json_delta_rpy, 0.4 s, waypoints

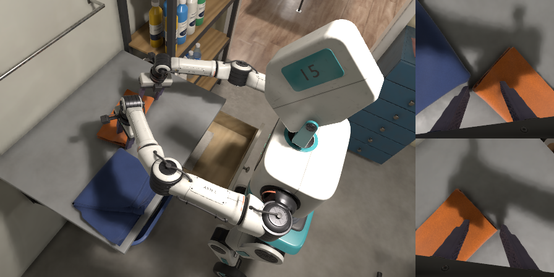R 704 -136 207, 32 -2 -95, -66 -72 -21, 66. L 663 104 207, 24 2 -97, 86 -46 20, 66. Base. Camera 179 563 1201, 16 -53 -83, -89 -45 12

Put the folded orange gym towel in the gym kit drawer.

{"right": {"position": {"x": 0.2, "y": -0.1, "z": -15.5}}, "left": {"position": {"x": 1.1, "y": 0.1, "z": -17.4}, "rotation": {"roll": 0.2, "pitch": 0.4, "yaw": 0.0}}, "base": {"forward": -0.2, "left": 0.0, "turn_left": 0.0}}
